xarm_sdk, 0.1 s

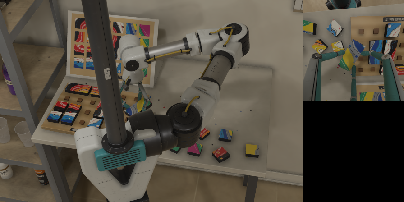R 457 -143 84, 0 0 -100, 89 46 0, 58, tips 0 -39 199, 29 17 199, -29 18 199. Base. Camera -806 60 1356, 70 -15 -70, -26 -96 -6
arm.set_servo_cartesian([457.4, -142.9, 84.0, -179.9, 0.0, 117.3])
arm.set_gripper_position(282)
arm.move_thumb(0.0, -38.9, 199.4)
arm.move_index(28.7, 17.5, 198.8)
arm.move_middle(-28.6, 17.7, 199.2)
base.move(0.0, 0.0, 0.0)

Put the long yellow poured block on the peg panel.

arm.set_servo_cartesian([446.5, -113.4, 83.6, -179.8, -0.3, 92.8])
arm.set_gripper_position(207)
arm.move_thumb(0.0, -29.8, 197.6)
arm.move_index(28.5, 11.4, 198.1)
arm.move_middle(-28.3, 11.8, 198.7)
